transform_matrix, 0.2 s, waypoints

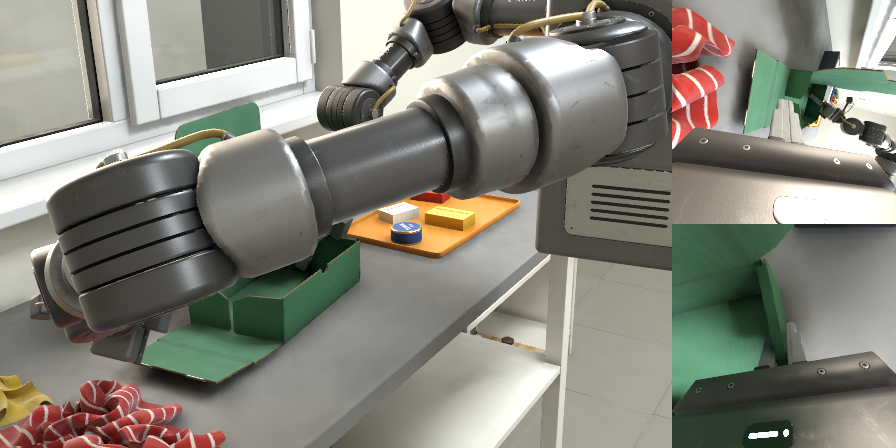R 604 -173 23, 41 1 -91, 0 -100 -1, 9. L 583 246 109, 34 -77 -54, 0 -57 82, 0. Base. Camera -43 932 547, 44 -83 -34, -89 -45 -4
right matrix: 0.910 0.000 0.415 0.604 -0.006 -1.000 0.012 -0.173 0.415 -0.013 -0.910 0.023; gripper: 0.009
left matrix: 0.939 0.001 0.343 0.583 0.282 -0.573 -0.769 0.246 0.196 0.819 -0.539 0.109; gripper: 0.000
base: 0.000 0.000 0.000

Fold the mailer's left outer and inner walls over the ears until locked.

right matrix: 0.891 0.002 0.453 0.605 -0.042 -0.995 0.087 -0.176 0.451 -0.096 -0.887 0.015; gripper: 0.000
left matrix: 0.940 0.003 0.342 0.584 0.282 -0.574 -0.769 0.245 0.195 0.819 -0.541 0.108
